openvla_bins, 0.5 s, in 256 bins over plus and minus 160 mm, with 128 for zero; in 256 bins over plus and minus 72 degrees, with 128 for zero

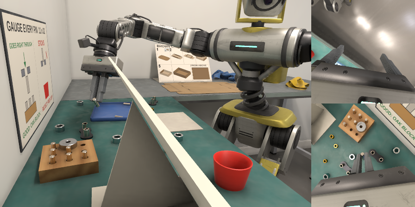R -173 -17 643, -15 98 -15, -96 -11 27, 10. L 501 57 345, -3 96 28, 71 22 -67, 110. Base. Camera 1096, 3 -96 -28

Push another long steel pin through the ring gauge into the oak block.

100 164 63 81 131 146 0 128 128 128 128 128 128 255 128 128 128
